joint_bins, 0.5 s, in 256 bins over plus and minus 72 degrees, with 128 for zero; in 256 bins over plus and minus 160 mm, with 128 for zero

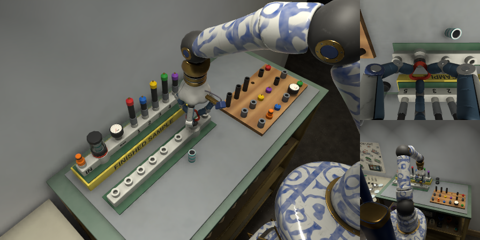R joints -29 33 -20 97 14 52 -62, 530 116 92, 1 0 -100, 41 91 0, 30, tips 0 -22 132, 20 12 133, -20 11 133. Torso joints 525. Base. Camera 123 524 770, 48 -42 -77, -66 -75 -1

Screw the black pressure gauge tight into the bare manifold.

129 131 129 130 129 123 127 51 128 128 128 128 128 128 128 128 128 128 128 128 128
